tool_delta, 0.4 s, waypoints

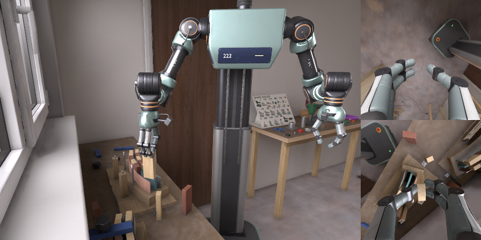R -104 297 722, -2 100 -2, -38 -3 -92, 11, tips 0 -14 145, 12 15 146, -12 15 146. L 566 303 825, -1 100 0, -61 -1 80, 23, tips 0 21 145, 12 -19 146, -12 -19 146. Base. Camera 1320, 0 25 97, 100 1 0

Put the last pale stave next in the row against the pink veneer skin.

R432451502500499562489t500515493i500488496m500487495 L500500500500500500501t500501500i500500500m500500500 B500500500
